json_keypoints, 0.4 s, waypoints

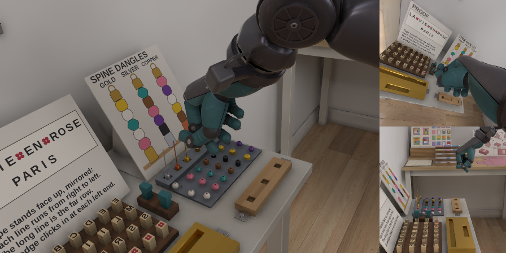R 523 429 1026, -2 4 -100, 99 14 -2, 0, tips 44 71 92, 20 39 111, 6 31 96, -8 27 80, -17 28 68. Base. Camera 186 635 1300, 76 -39 -51, -51 -85 -11
{"arm": {"points": [525.4, 423.8, 1145.6, 513.0, 427.5, 1025.8, 532.8, 430.4, 1025.5], "thumb": [43.8, 71.1, 92.4], "index": [19.9, 39.4, 111.4], "middle": [6.0, 31.5, 95.7], "ring": [-8.1, 26.5, 79.7], "little": [-16.5, 28.2, 67.5]}, "base": [0.0, 0.0, 0.000]}

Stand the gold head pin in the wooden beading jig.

{"arm": {"points": [615.5, 380.2, 1105.5, 603.7, 384.5, 985.8, 623.7, 387.5, 985.6], "thumb": [44.5, 70.9, 92.9], "index": [19.9, 40.0, 111.8], "middle": [6.0, 31.5, 95.3], "ring": [-8.1, 26.5, 79.5]}, "base": [0.0, -0.1, 0.000]}
